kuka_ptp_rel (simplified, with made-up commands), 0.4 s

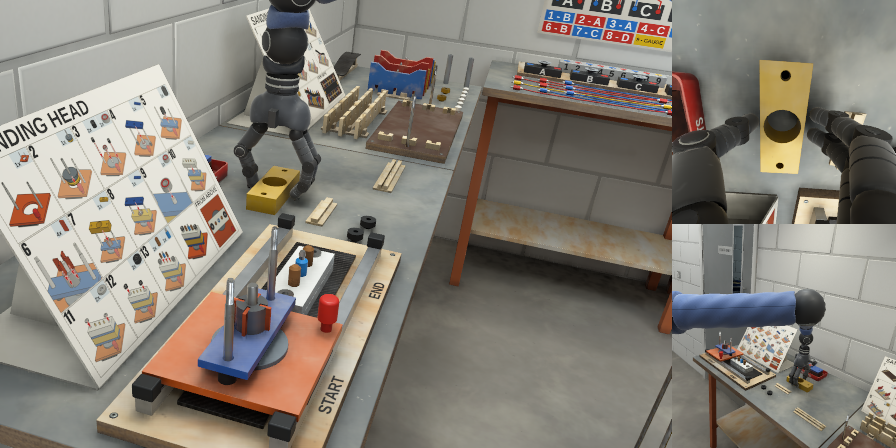R joints 107 54 -125 94 -68 8 -49, 774 -487 31, 0 0 -100, -100 5 0, 66, tips 0 -45 177, 15 43 178, -15 44 178. Torso joints 710. Base. Camera 494 626 521, 12 -89 -44, -98 -19 10

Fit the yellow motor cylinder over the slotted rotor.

PTP_REL {A1 0.10, A2 -0.06, A3 -0.21, A4 -0.01, A5 0.14, A6 0.07, A7 0.04}
GRIP(52.6)
SET_thumb({thumb_x 0.0, thumb_y 6.4, thumb_z 0.0})
SET_index({index_x 0.0, index_y -6.4, index_z 0.0})
SET_middle({middle_x 0.0, middle_y -6.3, middle_z 0.0})
